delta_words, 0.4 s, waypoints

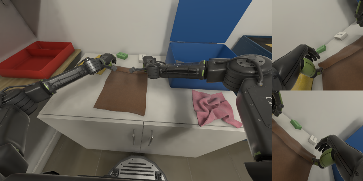R 60 414 564, -1 87 49, -5 -49 87, 31, tips 15 24 124, 21 70 125, 4 70 125, -12 71 122, -28 73 110. L -155 414 590, 11 87 48, -20 49 -85, 32, tips 14 -23 124, 21 -70 125, 4 -70 125, -13 -71 121, -28 -73 109. Base. Head 3 49. Camera 483, 0 75 66, 100 0 0

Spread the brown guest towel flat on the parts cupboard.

R left 3 up 4 away 27 tipnear 19 ccw 1 tipright 1 open 1t500500500i500499500r500500500l500500500 L right 6 up 3 away 13 tipnear 19 ccw 3 tipleft 4 open 1t500499500i500500500r500501500l500501500 B500500500 E500500
